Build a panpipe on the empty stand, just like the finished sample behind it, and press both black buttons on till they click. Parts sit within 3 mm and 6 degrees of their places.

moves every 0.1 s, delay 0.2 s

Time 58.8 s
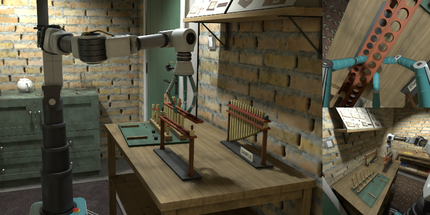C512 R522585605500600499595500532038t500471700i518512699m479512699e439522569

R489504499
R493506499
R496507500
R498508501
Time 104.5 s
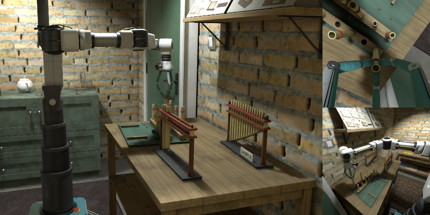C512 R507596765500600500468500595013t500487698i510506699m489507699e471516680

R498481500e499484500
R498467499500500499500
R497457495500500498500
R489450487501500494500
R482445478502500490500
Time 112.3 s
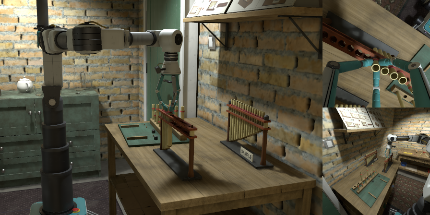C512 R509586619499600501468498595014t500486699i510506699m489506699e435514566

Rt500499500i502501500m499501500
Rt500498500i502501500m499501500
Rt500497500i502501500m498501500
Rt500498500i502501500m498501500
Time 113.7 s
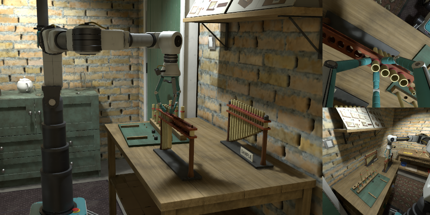C512 R509587619499600501468498595026t500481699i517510699m483509699e434514566

R506470528
R509479539
R511494549499500500500
R513506557
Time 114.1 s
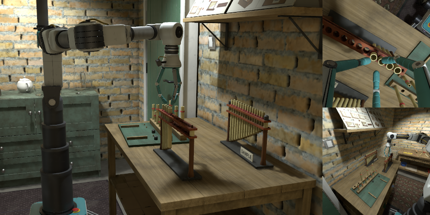C512 R511577623499600501468498595028t500480699i518510699m482510699e437511568

R514515563
R515519566500500499500e537499539
R515521567e536500542
R515521567e534500544
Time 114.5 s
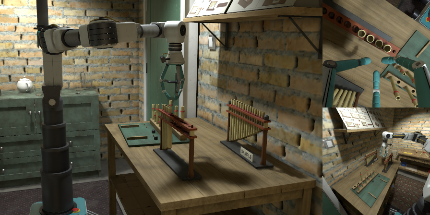C512 R515577640499600500468499595028t500480699i518510699m482510699e448509577

R515522566e533503547
R516520566500500499500e531503550
R514519562
R512517555
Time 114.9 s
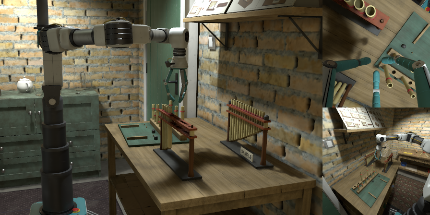C512 R521584661499600500468500595028t500480699i518510699m482510699e461509592

R509514542
R506510530
R503506517
hold
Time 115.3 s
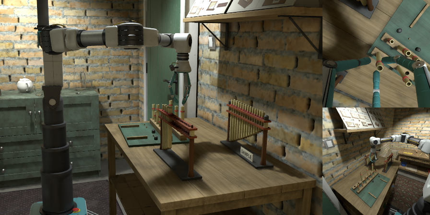C512 R526589679499600500468500595028t500480699i518510699m482510699e469511608

hold
hold
hold
R498506501
R498512501
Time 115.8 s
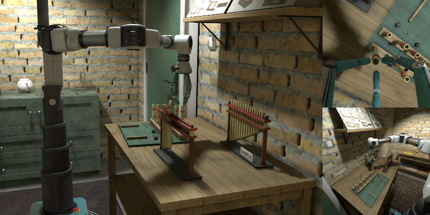C512 R527591683500600500468500595028t500480699i518510699m482510699e471512611

R498516501
R499517501500499499500
R499516501
R498515500
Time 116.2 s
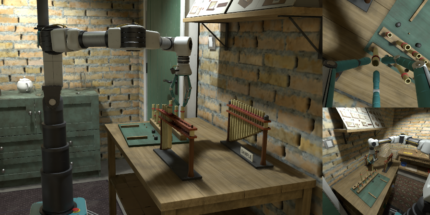C512 R527593684500600500468500595028t500480699i518510699m482510699e471514611

hold
R499505501
hold
Rt500502500i497499500m502499500
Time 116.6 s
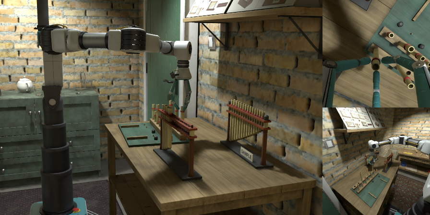C512 R527598683500600500467500594028t500480699i518510699m482510699e471516611

Rt500504500i496498500m504497500
Ri496498500
Rt500504500i496498500m504497500
Rt500504500i496498500m504498500
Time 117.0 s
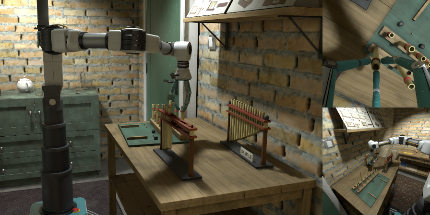C512 R527599684501600500467500594024t500482699i515509699m484509699e471516611

Ri496498500m504498500
Rt500499500i499500500m501500500
Rt500504498i494496497m507496497
Rt500509497i488493495m512493495
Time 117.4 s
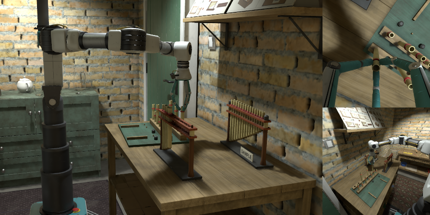C512 R527599684501600500467500594016t500486699i512507700m488507700e471516611

Rt500512496i484491493m516491493
Rm515492494
hold
hold
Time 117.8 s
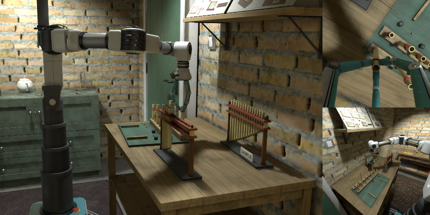C512 R527599684501600500467500594013t500487698i511506699m489506699e471516611

R498492500e500491500
R498482500
R499469499
R498461496
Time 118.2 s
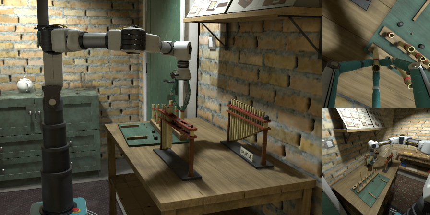C512 R527598684500600500467500594013t500487698i510506699m489506699e471516611

R494457487500500499500
R490457476500500498500
R483458464501500496500
R479458456501500494500
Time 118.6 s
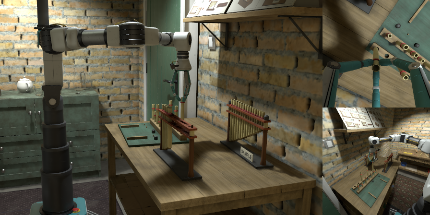C512 R526586681501600500467500594013t500487698i510506699m489506699e470510609

R480458450e469486450
R485457449500500498500e471483459
R491455449499500502500
R495455450499500504500
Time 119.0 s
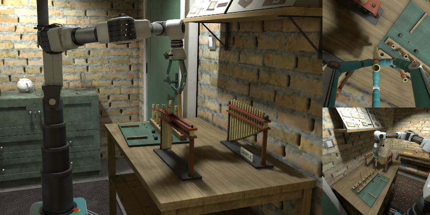C512 R521572667507600502467501595013t500487698i510506699m489506699e462506594

R496454450498500506500
R496454449498500506500
R493455449
R491456448
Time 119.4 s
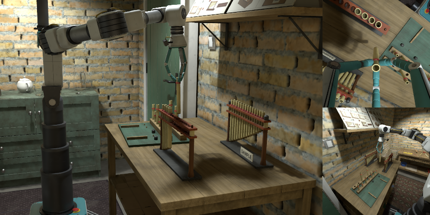C512 R519557650503600501467500594013t500487698i510506699m489506699e454501585

R488462445
R487469444e475497476
R487483445i486491494m516493494e475501476
R488495449
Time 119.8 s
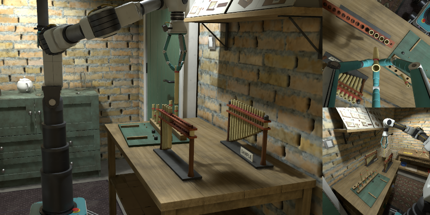C512 R516543633501600500467500594013t500487698i510506699m489506699e448499579

R490512458
R492523467
R494527479
R496524489
